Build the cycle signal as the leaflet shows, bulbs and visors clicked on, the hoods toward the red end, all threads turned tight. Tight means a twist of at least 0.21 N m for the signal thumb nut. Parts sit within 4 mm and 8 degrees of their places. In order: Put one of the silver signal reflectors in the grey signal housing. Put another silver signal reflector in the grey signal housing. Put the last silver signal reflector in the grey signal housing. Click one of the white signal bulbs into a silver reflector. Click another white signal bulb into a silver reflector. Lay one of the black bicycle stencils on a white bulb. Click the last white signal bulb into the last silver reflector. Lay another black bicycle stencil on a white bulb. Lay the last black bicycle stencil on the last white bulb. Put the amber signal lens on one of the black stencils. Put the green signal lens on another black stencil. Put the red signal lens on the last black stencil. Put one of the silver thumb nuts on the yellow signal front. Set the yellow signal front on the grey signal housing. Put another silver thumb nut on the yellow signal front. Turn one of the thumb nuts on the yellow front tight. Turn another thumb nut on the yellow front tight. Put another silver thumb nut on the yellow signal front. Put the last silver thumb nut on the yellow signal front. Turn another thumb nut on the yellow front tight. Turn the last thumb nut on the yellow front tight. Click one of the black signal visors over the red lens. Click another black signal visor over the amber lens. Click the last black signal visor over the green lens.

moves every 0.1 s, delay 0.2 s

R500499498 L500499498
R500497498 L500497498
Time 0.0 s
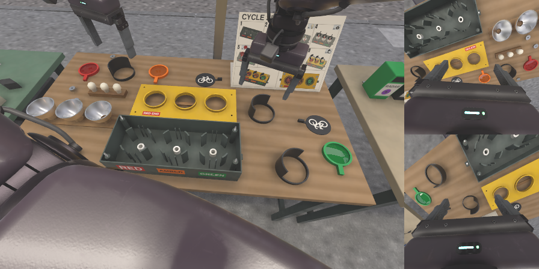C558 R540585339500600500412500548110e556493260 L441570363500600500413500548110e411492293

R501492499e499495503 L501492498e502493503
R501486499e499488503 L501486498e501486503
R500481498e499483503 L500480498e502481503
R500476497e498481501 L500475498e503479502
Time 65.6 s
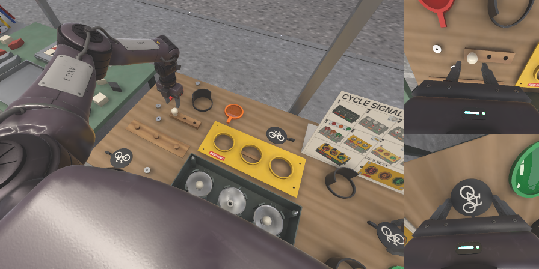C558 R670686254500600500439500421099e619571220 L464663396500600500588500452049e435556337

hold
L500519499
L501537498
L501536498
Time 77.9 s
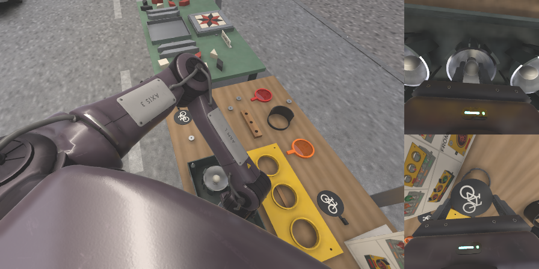C558 R620654208500600500439500421099e596540153 L522675274500600500528500404031e489565326

hold
L498510499
L498505499
L498500499
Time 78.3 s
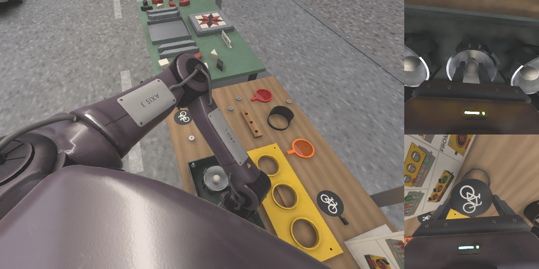C558 R620654208500600500439500421099e597540153 L522676274500600500528500404031e489566327

L498499499
hold
hold
hold
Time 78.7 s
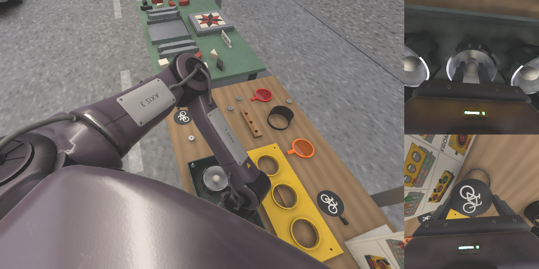C558 R620654208500600500439500421099e596540153 L522675274500600500528500404031e488565326

L498499499500500500510
L498499499500500500508
hold
hold
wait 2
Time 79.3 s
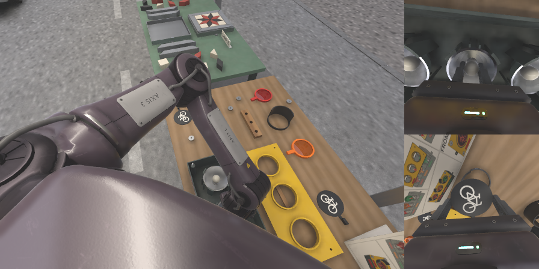C558 R620654208500600500439500421099e596540153 L522675274500600500528500404032e488566326

R497499501500497500500 L499497500
R486499509500484500500 L499486500
R473500517500470500500 L499473501500499500540
R465500521500461500500 L496461507500497500540
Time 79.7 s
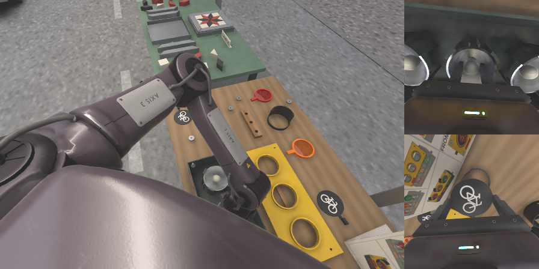C558 R619654209500600500443500418099e597540154 L522674274500600500528500404039e488564327

R462499523500458500500e514506513 L491456517500493500540
R462499524501457500500e516509516 L486464531500488500540
R462499524501456500500e518510519 L481477542500483500540
R462500523500456500500e520514523 L478490549499479500540
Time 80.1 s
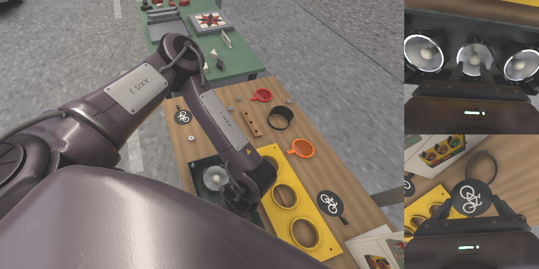C558 R604654219500600500500500400099e603542159 L519657279500600500536500407054e479552334

R462500523500457500500e522516529 L477499551499478500534
R462499523500457500500 L477503551500479500500
R462500523500456500500 L477504551501479501500
R463500523500456500500 L477504550501479501500
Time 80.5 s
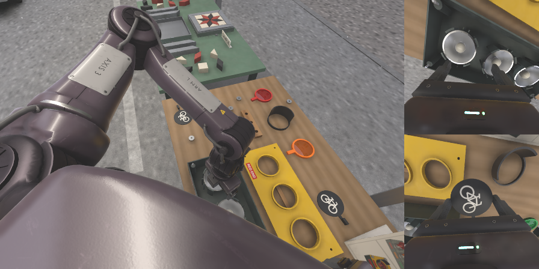C558 R588654230500600500563500422099e613549172 L511654301500600499563499423110e456548339

R463500523501457500500 L477504550500479500500
R462500523501457500500 L477504551500478500500e470497497
R461499523500456500500 L477504551501478500500
R462499524500456500500 L478504551501479500500
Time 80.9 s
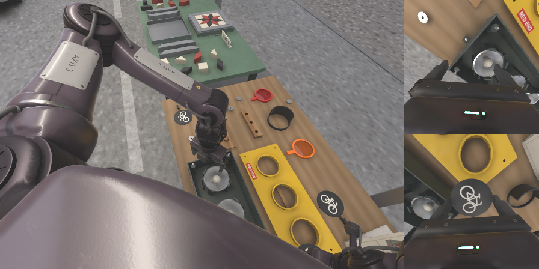C558 R572654240500600501598500480099e621560195 L502656324500600499585500448110e439547338

R462500524500457500500e494513578 L477505550500479500500
R461500524500457500500e487496587 L477504550500479500500
R462499523500456500500e479485583 L477503551501479500500
R463499523500456500500e470482574 L478503551501479500500
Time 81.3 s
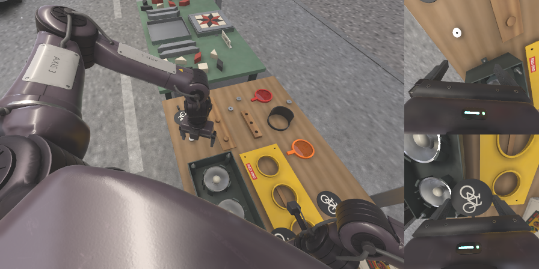C558 R555654251500600500589500547099e619565229 L492658347500600499598500478110e430548337

R463500522500457500500e466489561 L478504549500479500500
R463500522500457501500e465496547 L479504549500479500500
R462501523500456501500 L479505549501479500500
R463506522500456501500 L480510547501479500500
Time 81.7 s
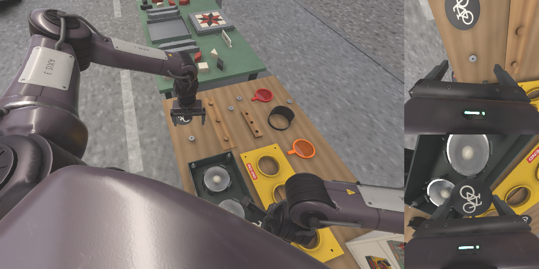C558 R539654262500600500539500592099e606559257 L483660370500600499599500512110e431550336

R466513520500460500500 L481517544501481500500
R478519513501474500500 L487527530501487501500
R491522505501488501500 L494532515501493501500
R499514499 L499520504
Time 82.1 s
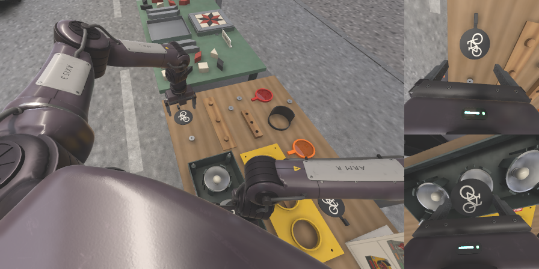C558 R524658272500600500478501598099e591562270 L475666391500600499591500541110e441559337

hold
R500499498500500500500 L500498498501500500500
R499500499
hold
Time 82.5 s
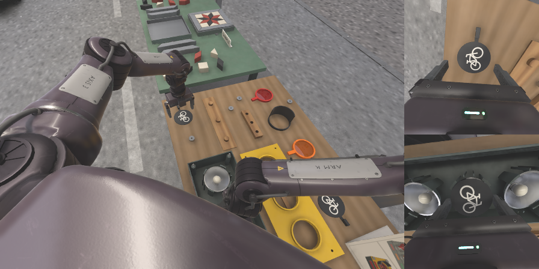C558 R523664272499600500472500596099e590564270 L474674393500600500590500544110e444563337

hold
L501499498
R502499498 L502498497
R502499498
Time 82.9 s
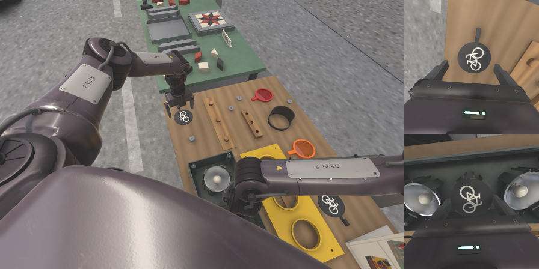C558 R523664273500600500472500596099e590564270 L474674393500600500590500544110e445563337

hold
L500499498
hold
hold
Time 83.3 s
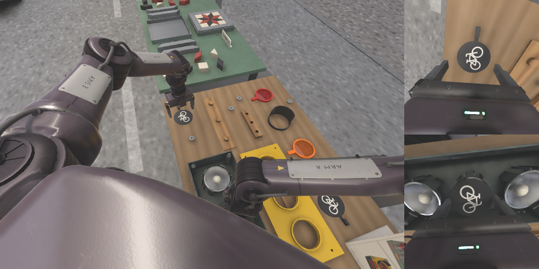C558 R523664273500600500472500596099e590564270 L474674393500600500590500544110e445563337

hold
R500500499
R500501499
R500503499
R500505499
R500505499
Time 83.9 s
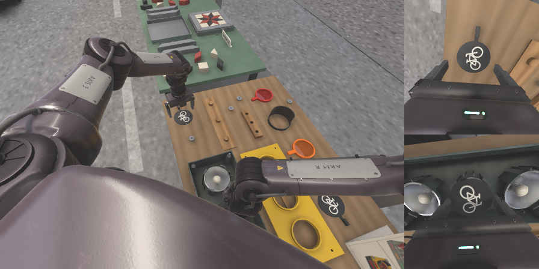C558 R523664273500600500472500596099e590564270 L474674393500600500590500544110e445563337

R500505499
R500505499
R501505499
R501504499
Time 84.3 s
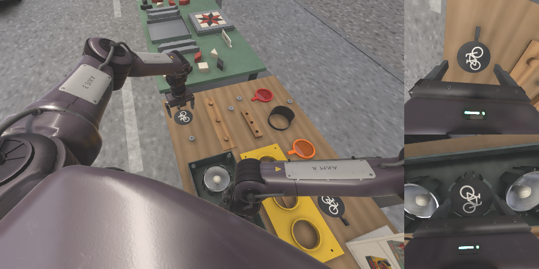C558 R523667273500600500472500596099e590566270 L474674393500600500590500544110e445563337

R500499499
hold
R501500499
hold
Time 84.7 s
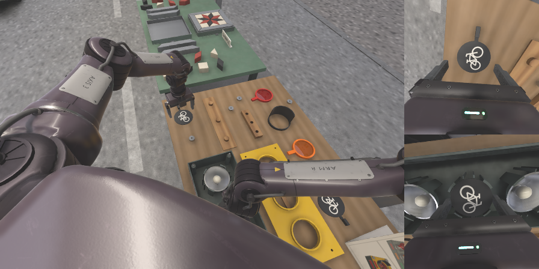C558 R523667273500600500472500596099e589566270 L474674393500600500590500544110e445563337

hold
hold
R501500499500500500511
hold
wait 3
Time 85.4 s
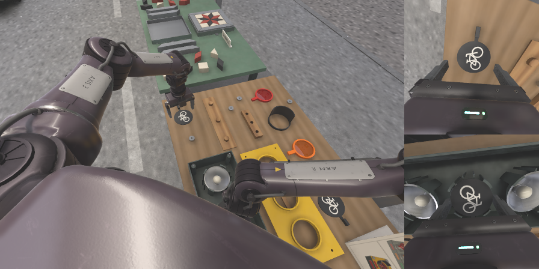C558 R523667273499600500472500596099e590566270 L474674393500600500590500544110e445563337

hold
R500496498 L501502498
R500484498 L503514499500501500500
R503471499500503500500 L504525500500502500500
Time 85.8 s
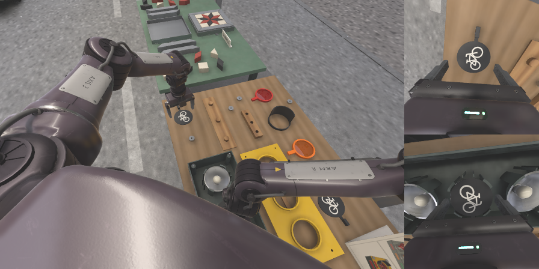C558 R523667273500600500472500596110e590566270 L474675393500600500590500544110e445563337

R512466500500516500500 L503525500501502500500
R522469501500529500500e520470490 L502517499501501500484
R529484502500537500500e524477484 L501507498
R532499502500542500500 L500500497
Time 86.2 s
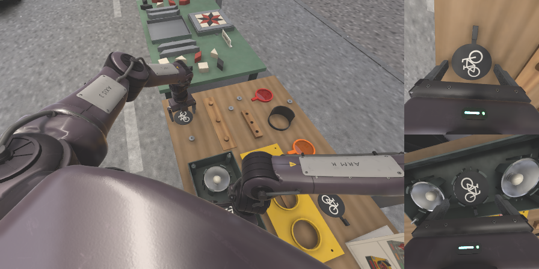C558 R528653273500600500496500600110e596556267 L476685394500600500591500542110e454572334

R534506502500544500500
R535508503500544499500
R535508503500544499500
R534507503500544500500 L500499498500500500493
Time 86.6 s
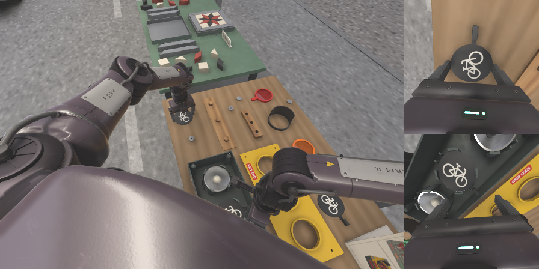C558 R543655275500600500559500581110e607556256 L475685394500600500591500542099e454573335

R534507503501544500500 L500499498500500500504
R534507503501544500500
R534507503500544500500e513502474
R533507503500543500500e510501477
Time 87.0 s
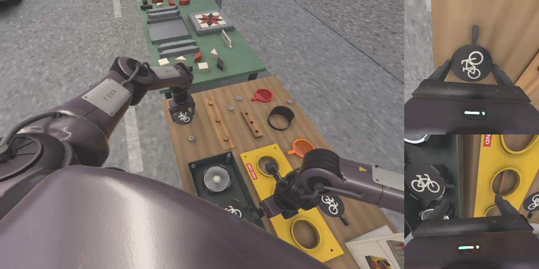C558 R558658277500600500597500525110e616559241 L475685394500600500591500542099e454573334

R534507504500543499500e509503478
R534507503500544500500e506503480
R533507502500544500500
R533507503500544500500
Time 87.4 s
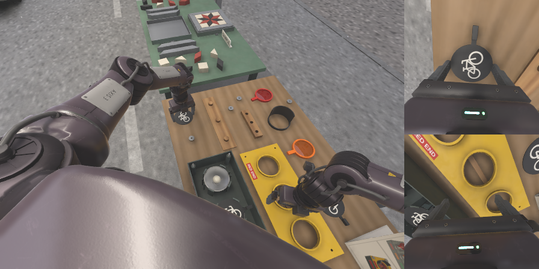C558 R574662278500600500591500458110e620559231 L475685394500600500591500542099e454573335

R533508503500544500500 L499499497
R534507503501543499500
R533507503501543499500
R533507503500544500500e501502494
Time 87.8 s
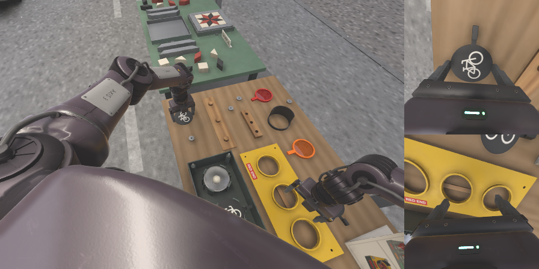C558 R589665280500600500544500410110e621561222 L475685394500600500591500542099e453573335

R533507503500544500500
R534506504500544500500
R533507503500544500500
R532507503500543500500
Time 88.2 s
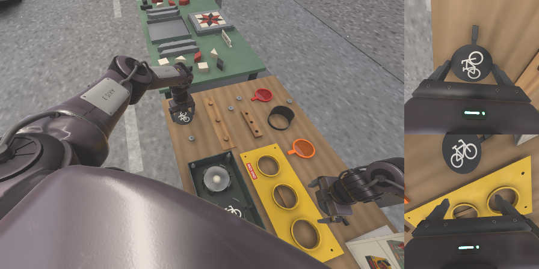C558 R604668281500600500477500403110e622563219 L475685394500600500591500542099e453572335

R533507503500543500500
R533507503500543499500e498505505
R529506503500540499500e498503506
R524504503501533500500
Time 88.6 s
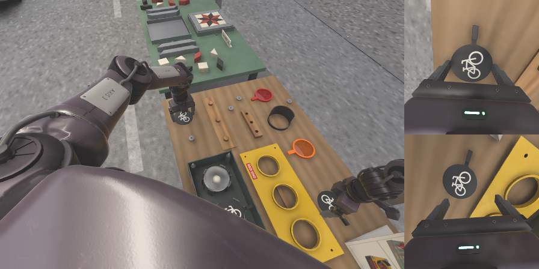C558 R619672283500600499421500439110e621565218 L475685394500600500591500542099e453572335

R513502501501518500500
hold
hold
hold
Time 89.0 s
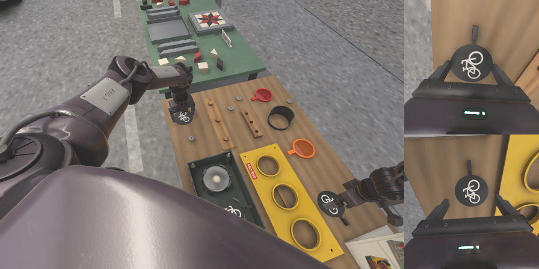C558 R626674284500600501406500466110e621566219 L475685394500600500591500542099e453572335

hold
R498499499 L498499498
L497499498
R498499500
hold
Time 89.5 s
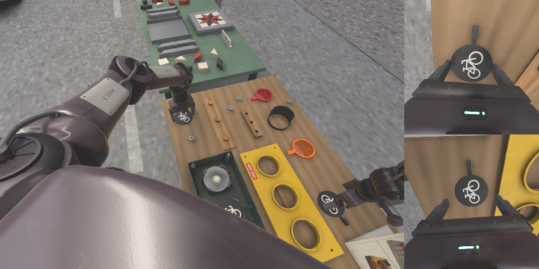C558 R625674283500600501406500465110e621566219 L475685394500600500591500542099e453572335

hold
hold
R500515498499501500500 L500490494500502500500
R501529498 L503480488500505500500
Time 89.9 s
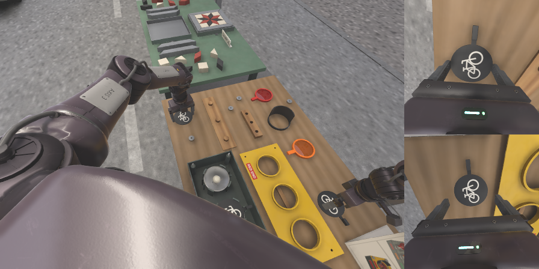C558 R625673284500600500406500465110e621566219 L475685394500600500591500542099e453572335

R500527498 L509476474500513500500
R500518498500500499484 L515476461500521500500e470478502
R500509498 L519477454500525500500
L522480450499527500500
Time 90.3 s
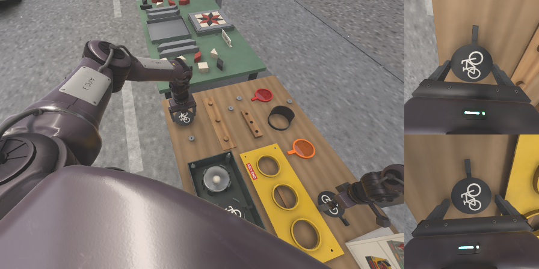C558 R626685283500600499406500466110e618572223 L478676383500600501597500524099e439562336

L523483449499528500500
L523484450499527500500
L521484449499527500500
L522484449500528500500
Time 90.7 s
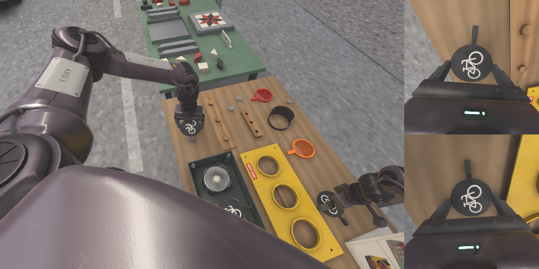C558 R626685283500600499406500466099e619572224 L488668362500600501598500482099e433555337

R500500499500500500493 L522483450500528500500
R500500499500500500504 L522483450499527500500e516490504
L522484451499527500500
L522484450500527501500
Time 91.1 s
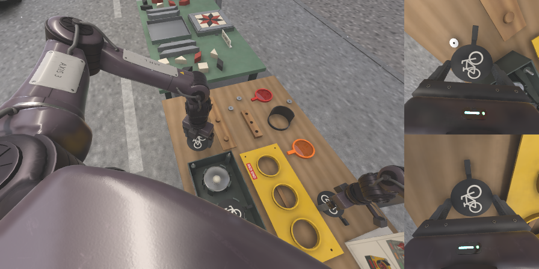C558 R626685283500600499406500466098e619572224 L498661340500600500581500442099e436551337

L522484450500528500500
L521488450499528500500
L521499452499526500500
L519512457500523500500
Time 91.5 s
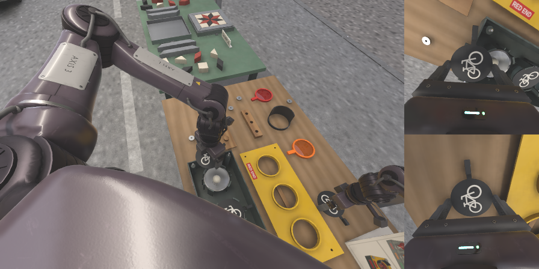C558 R626685284500600499406500466099e618572224 L507654317500600500549500413098e447548339

L511521473500515500500
L503524490e514514498
L499516499e505507499
hold
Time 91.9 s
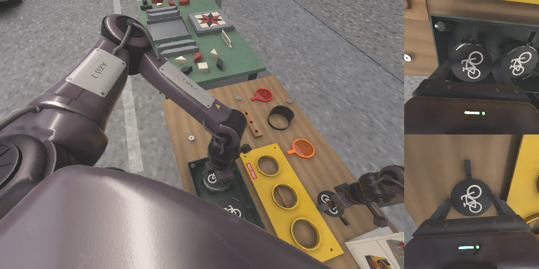C558 R626685284500600500406500466099e618572224 L512662305499600500528501404099e459554338

L499500500
hold
hold
hold
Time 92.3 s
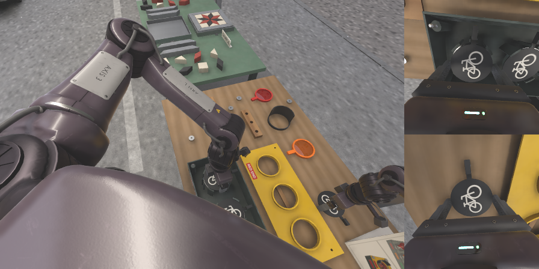C558 R626685283500600499406500466099e618572224 L512664305500600500528500404099e460554338

L499499501
L499500502
hold
hold
hold
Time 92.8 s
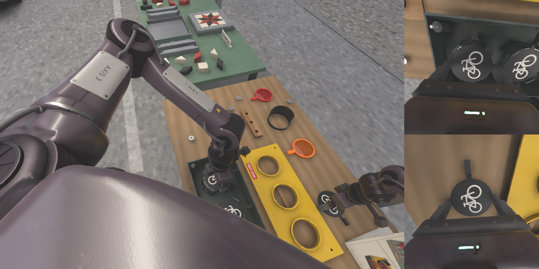C558 R626685283500600499406500466099e618572224 L513664306500600500528500404099e460554338

hold
L499500499
L499501499
L499504499500501500500
L499505499
L499505499
L499505499
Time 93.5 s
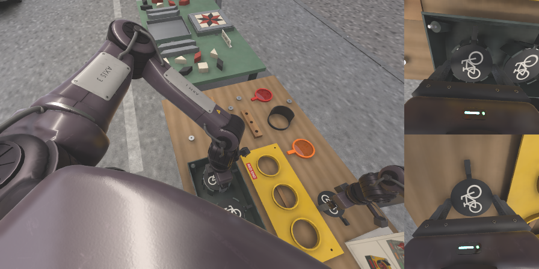C558 R626685283500600499406500466099e618572224 L513665305499600500527500404099e460555338

L499505500
L499504500
R499499500 L499499500
hold
